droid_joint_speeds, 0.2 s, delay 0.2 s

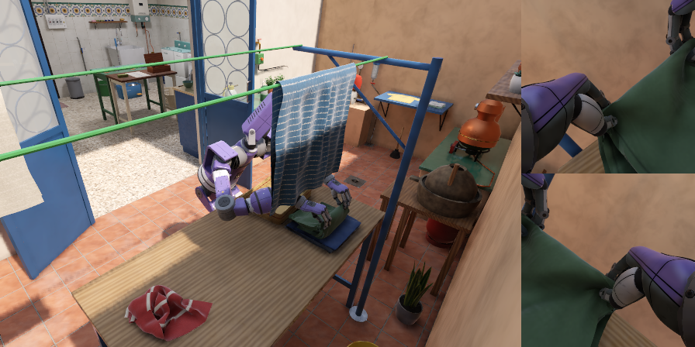R joints 107 44 -64 102 31 -54 51, 699 -127 108, 49 11 -87, 84 19 50, 1, tips 19 43 122, 22 61 127, 4 58 125, -13 54 122. L joints 112 36 -71 100 27 -58 58, 700 61 108, 49 -12 -87, -84 20 -50, 2, tips 19 -41 123, 21 -60 126, 5 -57 125, -13 -51 122. Torso joints 262. Base. Camera 1140 -1177 995, -54 68 -50, 77 63 4

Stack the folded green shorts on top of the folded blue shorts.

[0.09, -0.25, -0.08, -0.54, 0.24, 0.05, -0.29, 1.00, 0.000, 0.000, 0.000, 0.000, 0.000, 0.000, 0.000, 0.000, 0.000, 0.000, 0.000, 0.000, 0.06, -0.22, -0.05, -0.56, 0.32, 0.15, -0.34, 1.00, 0.000, 0.000, 0.000, 0.000, 0.000, 0.000, 0.000, 0.000, 0.000, 0.000, 0.000, 0.000, 0.000, 0.000, 0.000, 0.00]
